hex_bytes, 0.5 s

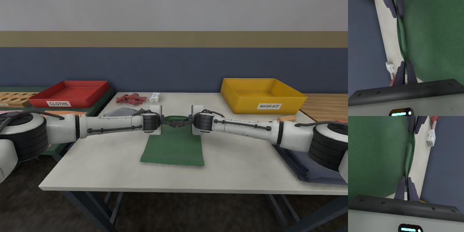R 94 425 578, -8 54 84, 0 -84 54, 8. L -69 426 579, 8 54 84, 0 84 -54, 7. Base. Head 0 36. Camera 449, 0 58 81, 100 0 0

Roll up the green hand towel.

7E68748AD800800800F007F37898B5800800800F66800800800800800
